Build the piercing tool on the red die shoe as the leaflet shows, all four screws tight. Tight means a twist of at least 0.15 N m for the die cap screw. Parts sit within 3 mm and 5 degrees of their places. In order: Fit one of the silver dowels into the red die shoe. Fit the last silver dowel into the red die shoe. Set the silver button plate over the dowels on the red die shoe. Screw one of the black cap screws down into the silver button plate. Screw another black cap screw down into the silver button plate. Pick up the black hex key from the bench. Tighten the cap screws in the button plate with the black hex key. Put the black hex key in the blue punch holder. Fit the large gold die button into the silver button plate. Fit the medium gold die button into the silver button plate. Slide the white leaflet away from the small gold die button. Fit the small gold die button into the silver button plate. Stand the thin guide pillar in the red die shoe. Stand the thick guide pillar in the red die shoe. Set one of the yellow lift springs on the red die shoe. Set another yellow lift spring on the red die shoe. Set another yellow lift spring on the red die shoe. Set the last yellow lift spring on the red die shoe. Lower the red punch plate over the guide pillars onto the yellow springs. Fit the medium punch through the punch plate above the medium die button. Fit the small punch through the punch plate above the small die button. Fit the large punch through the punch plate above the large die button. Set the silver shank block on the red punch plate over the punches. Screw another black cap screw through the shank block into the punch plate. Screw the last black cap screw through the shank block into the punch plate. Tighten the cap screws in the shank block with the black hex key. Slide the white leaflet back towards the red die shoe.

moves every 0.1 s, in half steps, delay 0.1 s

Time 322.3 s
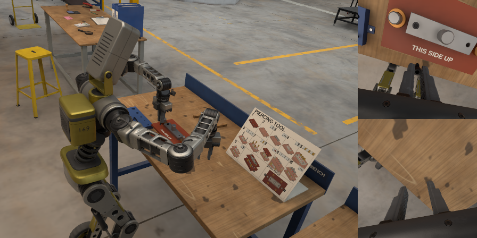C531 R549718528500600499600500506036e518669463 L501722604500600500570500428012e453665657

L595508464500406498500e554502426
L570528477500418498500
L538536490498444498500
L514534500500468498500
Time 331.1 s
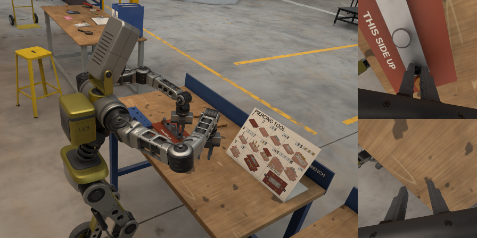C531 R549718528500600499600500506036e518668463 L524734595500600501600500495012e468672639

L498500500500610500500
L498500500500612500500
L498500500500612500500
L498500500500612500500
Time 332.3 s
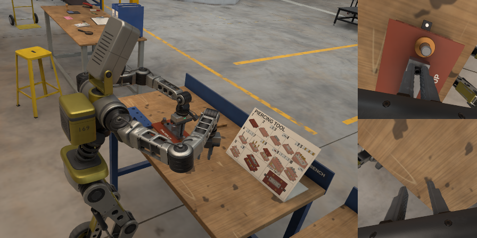C531 R549718528500600499600500506036e518668463 L524734594501600499415500447012e468675640

L498502502500612500500
L498502502502612500500
L498502502502612500500
L498502502500612500500
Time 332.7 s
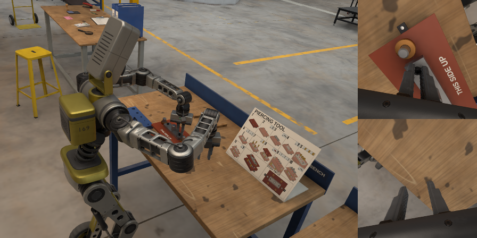C531 R549718528500600499600500506036e518668463 L524734594500600499404500529012e468675640

L498502502500612500500
L500502502502612500500
L500502502502612500500
L500502502500608500500
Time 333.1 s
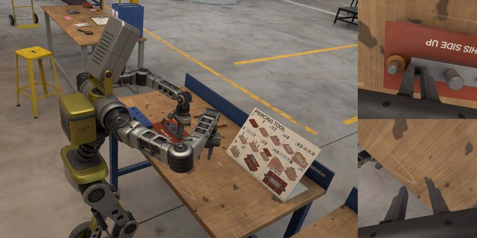C531 R549718528500600499600500506036e518668463 L524734595499600500460500592012e468676639

L500502502500590500500
L500500502502566500500
L500500500502536500500
hold
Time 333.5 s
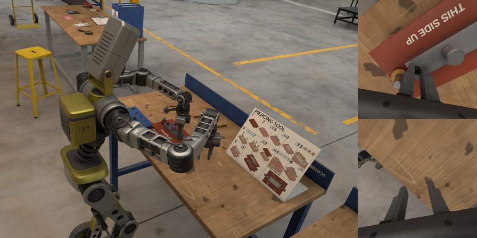C531 R549718528500600499600500506036e518668463 L524734595499600500527500596012e468676639

L500500500500502500500
hold
hold
L500500500500474500510
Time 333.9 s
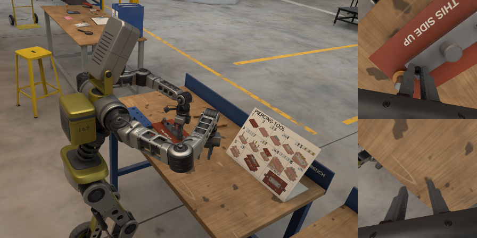C531 R549718528500600499600500506036e518668463 L524734595499600500532500595012e468676639

L500500500500444500500
L500500500500416500500
L500500500500398500500
L500500500500390500500
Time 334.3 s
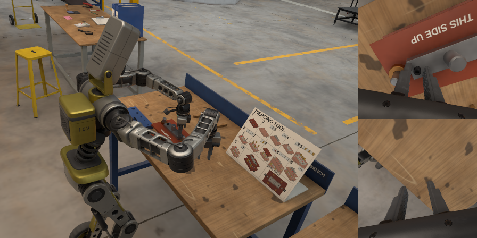C531 R549718528500600499600500506036e518668463 L524734595499600500493500600022e468676639

L500500500500388500500
L500500500500388500500
L500500500500388500500
L500500500500388500500
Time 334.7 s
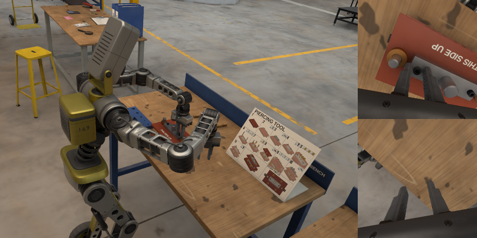C531 R549718528500600499600500506036e518668463 L524734595499600500421500561022e468675639

L500500500500388500500
L500500500498388500500
L500500500498388500500
L500500500500388500500e498490502
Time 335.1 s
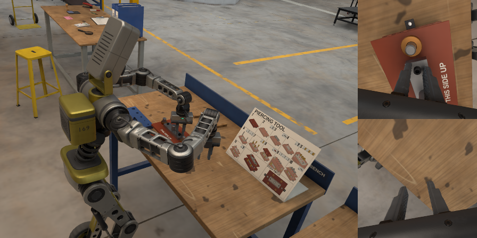C531 R549718528500600499600500506036e518668463 L524734595500600499402500480022e467675640

L500500500500388500500
L500500498500388500500
L500500500500388500500
L500500500500388500500
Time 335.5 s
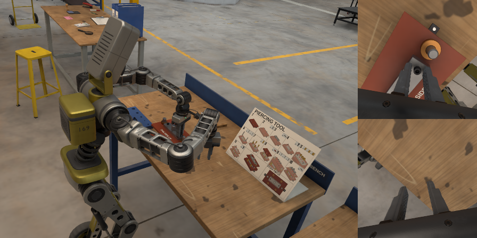C531 R549718528500600499600500506036e518668463 L524734595501600499451500413022e467674640

L500500502500388500500
L500500500500388500500
L500500500500388500500
L500500500500388500500
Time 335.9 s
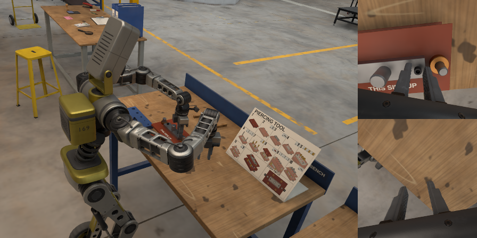C531 R549718528500600499600500506036e518668463 L524734595501600500534500406022e468673640

L500500500500388500500
L500500500500388500500
L500500500500392500500
L500500500498408500500
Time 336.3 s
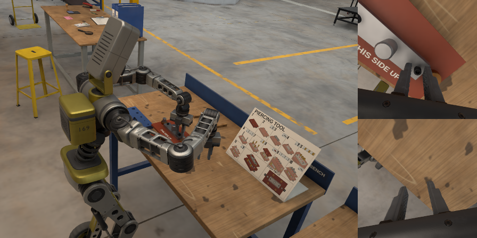C531 R549718528500600499600500506036e518668463 L524734595501600501594500465022e468672639

L500500500498436500478
L500500502500490500500
L500500500500542500500
L500500500500580500500
